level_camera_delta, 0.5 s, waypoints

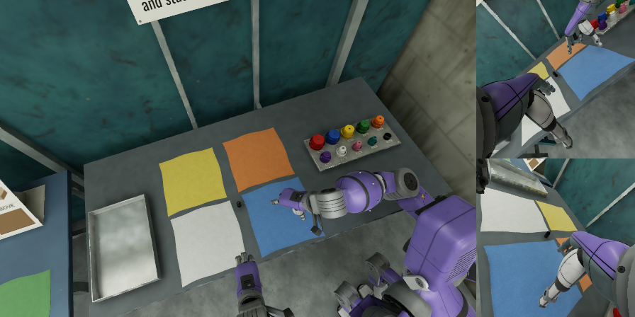R 106 881 256, 0 100 0, -86 0 51, 71, tips 15 -12 123, 16 104 124, 6 44 75, -10 40 66. L -20 846 38, 0 100 0, 21 0 -98, 96, tips 15 12 123, 21 -106 124, 4 -106 125, -13 -107 122. Base. Camera 989, -7 88 47, 100 8 0

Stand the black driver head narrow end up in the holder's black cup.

R499500500500500500501t500500500i501501500m500500500r500500500 L499500500500500500500 B510543474
